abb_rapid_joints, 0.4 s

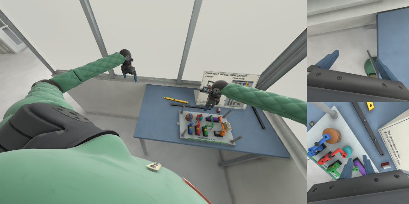R joints 80 35 -101 105 77 -76 -19, 714 -77 120, -1 0 -100, 100 2 -1, 30. L joints 19 68 -22 105 70 -94 22, 659 590 169, 0 0 -100, 0 -100 0, 110. Torso joints 801. Base. Camera 129 42 754, 54 31 -78, 50 -86 0
T_ROB_R: MoveAbsJ [80.0,35.5,-101.3,105.2,77.3,-75.9,-19.2], vmax, fine, tool0;
T_ROB_R: g_MoveTo 30.1;
T_ROB_L: MoveAbsJ [19.2,68.1,-21.6,104.8,69.6,-94.1,21.7], vmax, fine, tool0;
T_ROB_L: g_MoveTo 110.0;
Set_torso [801.0];
Set_base [0.0,0.0,0.0];

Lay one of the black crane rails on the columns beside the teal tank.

T_ROB_R: MoveAbsJ [79.0,24.5,-102.3,94.1,78.0,-73.8,-37.8], vmax, fine, tool0;
T_ROB_L: MoveAbsJ [19.1,68.2,-21.5,105.0,69.6,-94.0,21.8], vmax, fine, tool0;
Set_base [-0.1,0.0,0.0];
